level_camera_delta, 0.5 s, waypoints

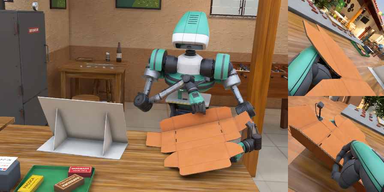R 352 540 1650, 31 95 -6, 6 -8 -99, 0, tips 18 39 106, 19 54 107, 6 45 62, -11 43 56, -22 42 51. L 369 623 1362, -96 23 18, 19 3 98, 0, tips 17 -40 106, 19 -51 107, 6 -43 68, -10 -41 61, -22 -40 55. Base. Camera 1461, 1 26 97, 100 -4 0

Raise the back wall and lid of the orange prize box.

R518587522493502522500t500507496i501494497m500500500r500500500l501500501 L500499499492508497500t500498499i500502499m500500500r500500500l500500500 B500500500
